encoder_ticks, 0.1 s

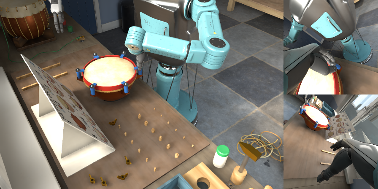R joints 69 71 -34 107 99 -80 -20, 499 -330 212, 0 0 -100, 62 79 0, 96, tips 15 -12 123, 23 105 124, 6 106 125. L joints 95 47 -77 106 123 -88 -75, 416 155 155, 0 -2 -100, 71 70 -2, 13, tips 15 -33 124, 24 -60 125, 6 -61 125. Torso joints 187. Base. Camera 1046 800 790, -52 -53 -67, -71 71 -1
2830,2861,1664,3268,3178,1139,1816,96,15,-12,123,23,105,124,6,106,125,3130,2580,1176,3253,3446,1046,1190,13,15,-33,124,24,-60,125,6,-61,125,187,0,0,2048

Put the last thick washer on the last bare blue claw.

2836,2843,1657,3259,3164,1137,1819,94,15,-3,124,23,97,125,6,102,125,3130,2580,1176,3252,3446,1046,1189,0,15,-37,123,23,-58,124,6,-59,124,187,0,0,2048
